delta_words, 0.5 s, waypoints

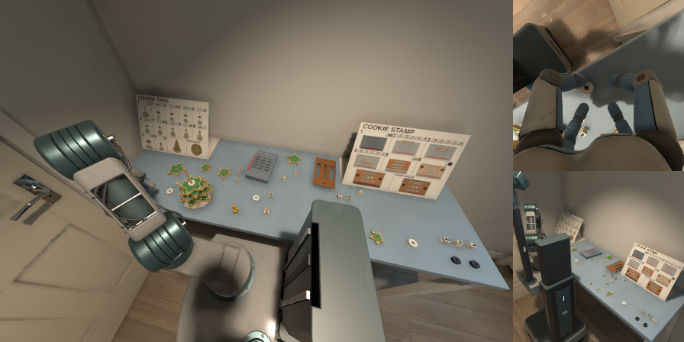R -519 658 423, 0 100 0, -5 0 100, 59, tips 0 -40 157, 38 0 157, 0 39 157, -40 0 157. Base. Head -78 50. Camera 703, 0 77 64, 100 0 0

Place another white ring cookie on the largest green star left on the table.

R right 2 down 12 away 1 cw 1 open 1t500501501i501500501m500501501r500500501 B500500500
